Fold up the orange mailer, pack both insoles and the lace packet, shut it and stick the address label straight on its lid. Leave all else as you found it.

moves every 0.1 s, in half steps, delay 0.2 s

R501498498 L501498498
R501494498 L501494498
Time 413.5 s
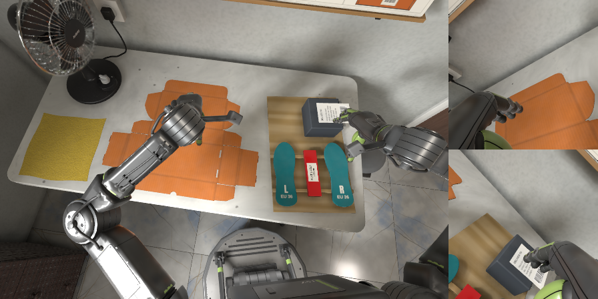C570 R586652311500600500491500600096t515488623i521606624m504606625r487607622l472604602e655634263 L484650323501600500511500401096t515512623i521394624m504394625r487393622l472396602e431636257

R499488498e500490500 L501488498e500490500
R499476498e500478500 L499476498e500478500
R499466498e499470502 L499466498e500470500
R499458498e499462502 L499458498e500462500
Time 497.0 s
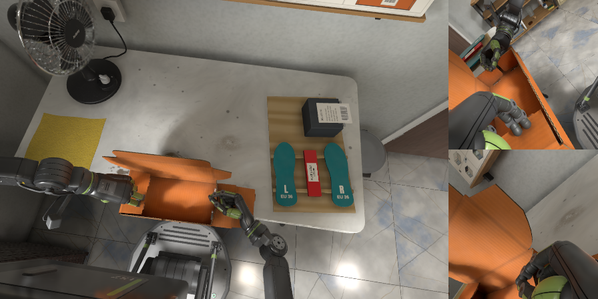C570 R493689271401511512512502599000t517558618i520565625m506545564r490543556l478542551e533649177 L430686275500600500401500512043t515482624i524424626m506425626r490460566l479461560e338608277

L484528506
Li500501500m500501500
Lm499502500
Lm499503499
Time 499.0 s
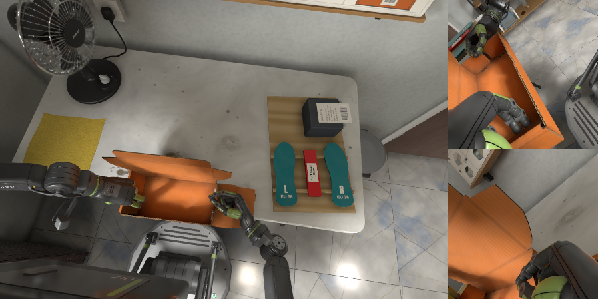C570 R493689271401511512512502599000t517558618i520565625m506545564r490543556l478542551e533649177 L427693275493600501401493512032t516471623i523424625m506424625r490459564l478461558e338613274

Lm500503500
Lt500498500i500504500
L499500504501498498500m500503500
Li500504500m500503500
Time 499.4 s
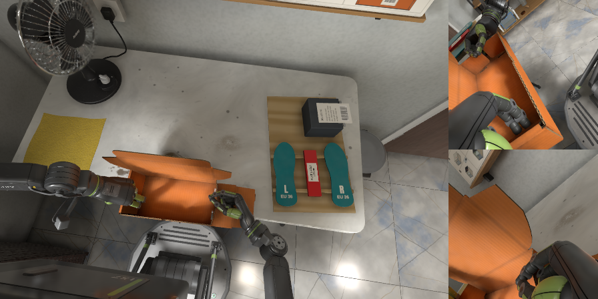C570 R493689271401511512512502599000t517558618i520565625m506545564r490543556l478542551e533649177 L427693275493600501401493512030t516470623i524425625m506425625r490459563l479461557e338613274

L499500502499500498500t500498499i500504499m500504499
L499498502499500498500i500505499
L499498504499500498500t500497499
L499498504499500498500m500502500
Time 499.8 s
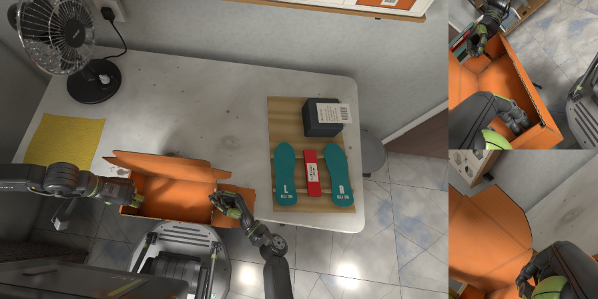C570 R493689271401511512512502599000t517558618i520565625m506545564r490543556l478542551e533649177 L427693275495600501401495511028t516469623i524427625m506426625r490459563l479461557e338613273

Li499503500
Lt500498500
hold
Lt500497499i500504499m500503499
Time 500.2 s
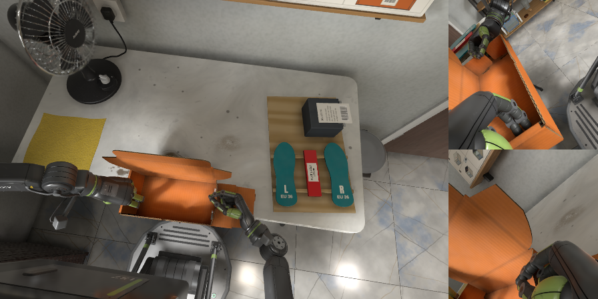C570 R493689271401511512512502599000t517558618i520565625m506545564r490543556l478542551e533649177 L427692275496600500401496511026t516468623i523427625m506427625r490460563l479461557e337612273

L501500502501500498500t500495499i500505499m500504499r500500499
L499498502t501494499m500505499l500499499
L499496502499500496500t501493498i499505499
L501494502t501492498i499505499m500504499
L501496502499500498500t501491497i499506499m500505499r500500499
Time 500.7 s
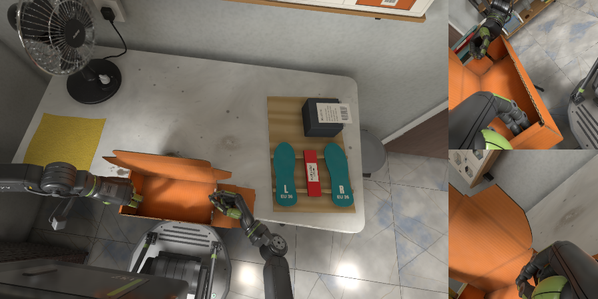C570 R493689271401511512512502599000t517558618i520565625m506545564r490543556l478542551e533649177 L427692275498600501401498511022t516467623i524430625m507429625r490459563l479460557e336612272

L501498502499500498500t501490497l500500499
L501502502t501488497i500506499m499505499
Lt501487496
Lt501486496i500506499m499505499
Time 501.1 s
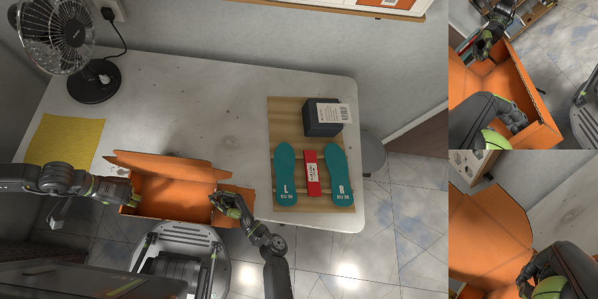C570 R493689271401511512512502599000t517558618i520565625m506545564r490543556l478542551e533649177 L426692275500600500401500511018t516465623i523432625m506432624r490459562l479460556e336611272

Lt502485495i499506499m500505499r499499499
Lt502484494i499507499m500506498
Lt502482493i499507498m500506498l500500499
Lt502481492m500506498r500500499
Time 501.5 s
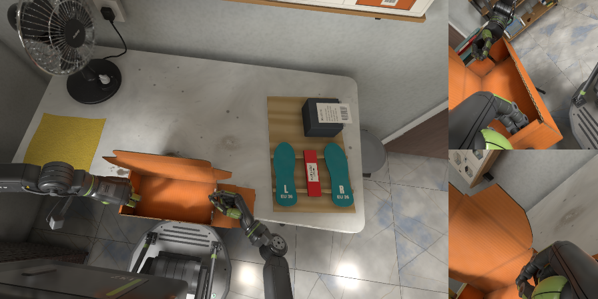C570 R493689271401511512512502599000t517558618i520565625m506545564r490543556l478542551e533649177 L426692275499600500401499511013t516463623i523436624m506435624r490459561l479460556e336611272

Lt502480492i500506498
Lt502479492m500504499
L508498502499500502500t501489497i500502500m500501500
L510500503501500504500t500501500i500499500m500499500
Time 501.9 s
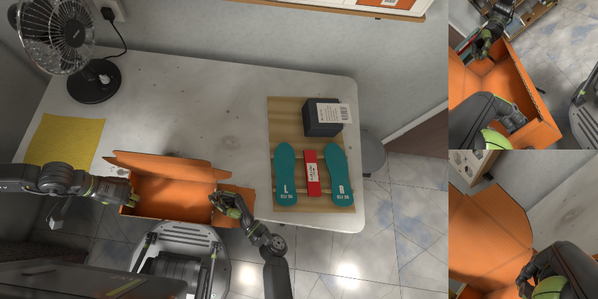C570 R493689271401511512512502599000t517558618i520565625m506545564r490543556l478542551e533649177 L426692275499600500401499511007t516461622i523439623m506439623r490459560l478460555e336611272

L512502501500500506500t500504500i499496500m500497500
L510502501500500508500m500497500
L508502502501500511500
L505504503501500511500
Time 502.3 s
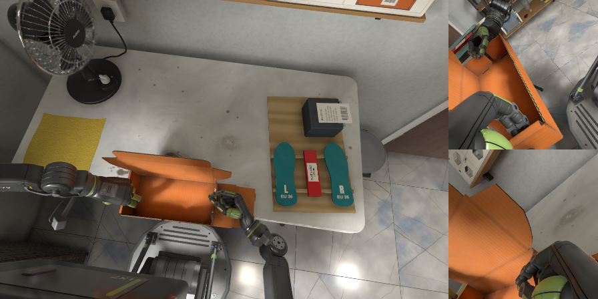C570 R493689271401511512512502599000t517558618i520565625m506545564r490543556l478542551e533649177 L427692275494600500401494511016t516467623i523436624m506436623r490459560l478460555e338613273

L503504503500500506500
Lt499496499i501500500
Lt499495499
hold
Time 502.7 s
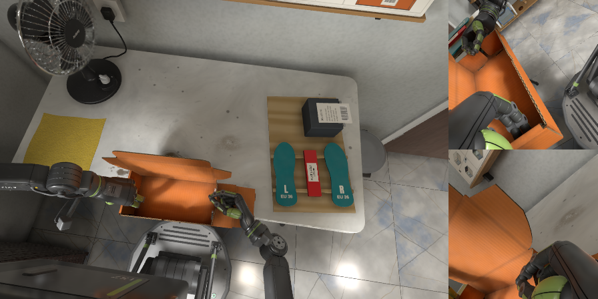C570 R493689271401511512512502599000t517558618i520565625m506545563r490543556l478542551e533649177 L427693275490599501401490511018t516468623i523435624m506435623r490459560l478460555e339614274

Lt499494499
Lt500486496i500503500m500504499r500501505l501501504
Lt503470487i498512497m500513496r500500502l501500502
Lt506458475i497520493m499519491r500499499l500499499
Li498517493m499517492r500499497l501499498
Rt500503499 Lt505460476i499513495m499513494r500499498l500499498
